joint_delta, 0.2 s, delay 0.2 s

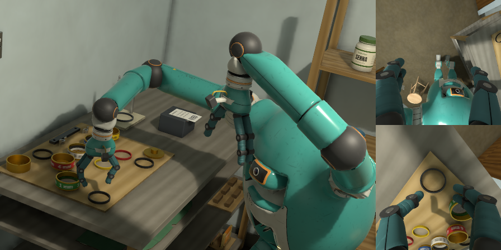R joints 93 84 -71 102 94 -82 51, 504 -346 871, 1 -2 -100, 98 -20 1, 58, tips 0 -38 145, 12 37 147, -12 37 147. L joints 140 60 -67 90 -57 115 -18, 423 121 1204, 0 0 -100, 0 -100 0, 126, tips 0 75 145, 12 -74 147, -12 -74 147. Torso joints 411. Base. Camera 1266 1095 1774, -55 -74 -39, -83 54 15

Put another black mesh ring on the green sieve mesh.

R492494500526493508530501t500500500i500500500m500500500 L501500500500500501500500 B500500500
